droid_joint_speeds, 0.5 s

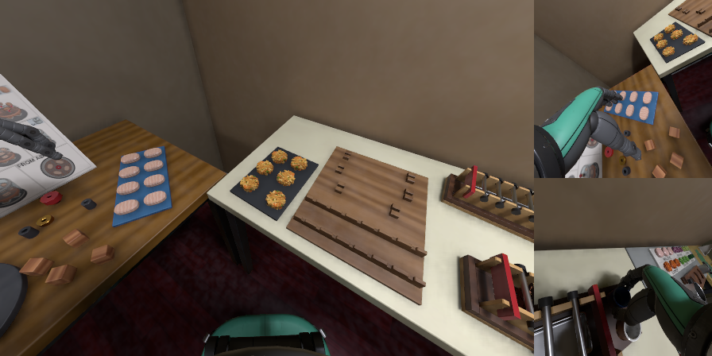R joints 65 107 -78 74 69 -55 69, 274 -813 46, 0 0 -100, 6 -100 0, 35, tips 15 22 125, 24 73 125, 7 72 125, -10 43 56, -22 41 51. L joints 70 123 -49 126 124 -60 -20, 346 394 220, 0 -1 -100, -90 43 0, 96, tips 15 12 123, 21 -106 124, 4 -106 125, -13 -107 122, -28 -104 102. Torso joints 235. Base. Camera 143 -3 425, 67 -2 -74, -3 -100 0

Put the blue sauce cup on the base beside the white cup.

[0.00, 0.00, 0.00, 0.00, 0.00, 0.00, 0.00, 0.59, -0.002, -0.023, 0.003, 0.002, 0.017, 0.001, 0.000, 0.011, 0.002, 0.000, 0.000, 0.000, 0.000, 0.000, 0.000, 0.00, 0.00, 0.00, 0.00, 0.00, 0.00, 0.00, 0.00, 0.000, 0.000, 0.000, 0.000, 0.000, 0.000, 0.000, 0.000, 0.000, 0.000, 0.000, 0.000, 0.000, 0.000, 0.000, 0.000, 0.000, 0.000, 0.000]
